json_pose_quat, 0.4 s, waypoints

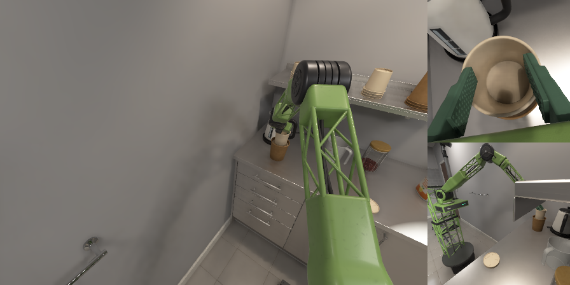R 1127 211 204, 67 -18 -72, -25 -97 0, 58. Camera 21 228 878, 74 30 -60, 38 -93 0
{"arm": {"position": [1.127, 0.211, 0.204], "rotation": [0.049, 0.920, -0.118, 0.370], "gripper": 0.058}}

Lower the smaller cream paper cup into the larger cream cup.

{"arm": {"position": [1.127, 0.211, 0.140], "rotation": [0.048, 0.920, -0.118, 0.370], "gripper": 0.060}}
